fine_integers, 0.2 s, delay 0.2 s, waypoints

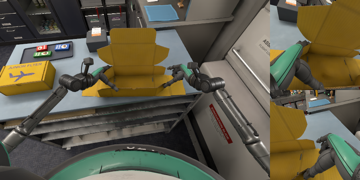R 493 -129 53, 15 69 -70, 97 -22 -1, 73, tips 15 -14 122, 15 104 124, 6 43 74, -10 40 66, -22 39 60. L 457 122 53, 10 -79 -60, -94 -27 21, 96, tips 17 33 110, 21 -126 110, 4 -127 112, -13 -127 108, -30 -123 86. Base. Head 4 56. Camera 80 5 557, 54 4 -84, 7 -100 0
49290,-12903,5264,-19754,-15658,-8140,7313,1517,-1442,12223,1528,10404,12427,603,4338,7444,-997,3982,6592,-2154,3882,5969,45653,12176,5304,19368,-12995,7582,9600,1701,3270,10976,2147,-12618,11010,403,-12673,11184,-1281,-12720,10809,-3013,-12258,8650,0,0,0,668,9771

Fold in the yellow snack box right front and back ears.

49532,-11113,5133,-16908,-18025,-6921,6275,1512,-317,12531,1517,9975,12568,647,4345,7385,-1001,3974,6592,-2101,3887,5907,45547,12179,4300,19428,-13160,7667,9563,209,2024,11557,2093,-12438,11183,412,-12641,11111,-1280,-12717,10816,-2948,-12198,8674,75,9,-9,669,9768
